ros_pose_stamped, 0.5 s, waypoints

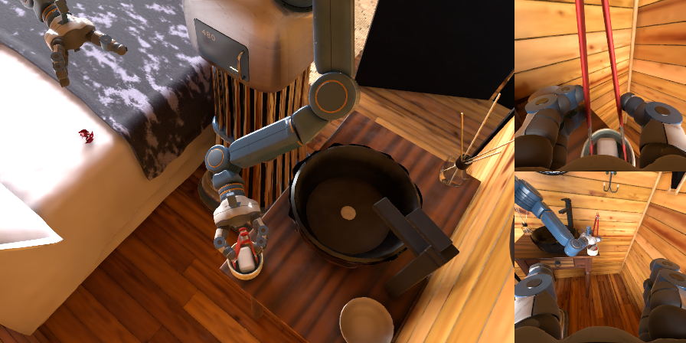R 467 -125 352, 21 94 -27, 98 -20 6, 115, tips 0 -72 116, 15 70 117, -15 70 117. L 538 370 146, 60 79 -10, 79 -61 -4, 39, tips 0 35 116, 15 -26 118, -15 -28 118. Camera 742 565 978, -39 -31 -87, -62 79 0
right_pose: {position: {x: 0.4675, y: -0.1249, z: 0.3520}, orientation: {x: -0.605, y: -0.518, z: -0.483, w: 0.364}}
right_gripper: {position: 0.1146}
right_thumb: {thumb_x: 0.0000, thumb_y: -0.0716, thumb_z: 0.1158}
right_index: {index_x: 0.0153, index_y: 0.0704, index_z: 0.1174}
right_middle: {middle_x: -0.0153, middle_y: 0.0704, middle_z: 0.1174}
left_pose: {position: {x: 0.5377, y: 0.3699, z: 0.1461}, orientation: {x: -0.671, y: -0.315, z: -0.594, w: 0.312}}
left_gripper: {position: 0.0394}
left_thumb: {thumb_x: 0.0000, thumb_y: 0.0350, thumb_z: 0.1161}
left_index: {index_x: 0.0148, index_y: -0.0264, index_z: 0.1177}
left_middle: {middle_x: -0.0154, middle_y: -0.0277, middle_z: 0.1175}

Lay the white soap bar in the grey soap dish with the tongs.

right_pose: {position: {x: 0.4672, y: -0.1250, z: 0.3520}, orientation: {x: -0.605, y: -0.518, z: -0.483, w: 0.364}}
left_pose: {position: {x: 0.5378, y: 0.3700, z: 0.1465}, orientation: {x: -0.671, y: -0.315, z: -0.595, w: 0.312}}
left_gripper: {position: 0.0241}
left_thumb: {thumb_x: 0.0000, thumb_y: 0.0250, thumb_z: 0.1131}
left_index: {index_x: 0.0153, index_y: -0.0190, index_z: 0.1147}
left_middle: {middle_x: -0.0157, middle_y: -0.0199, middle_z: 0.1147}
